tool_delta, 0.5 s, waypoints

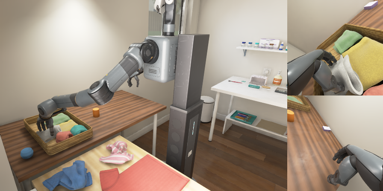R -79 492 1530, 6 100 -2, -96 7 28, 50, tips 17 14 124, 27 80 125, 6 80 125, -16 80 121. L -564 598 937, 0 100 1, 72 1 -69, 71, tips 17 -3 123, 28 -91 125, 6 -91 124, -17 -91 121. Base. Camera 1378, 1 36 93, 100 -2 0

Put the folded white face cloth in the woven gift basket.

R500500500500500500501t500500500i500500500m500500500r500499500 L500500508500500500501t500500500i500500500m500500500r500500500 B500500500
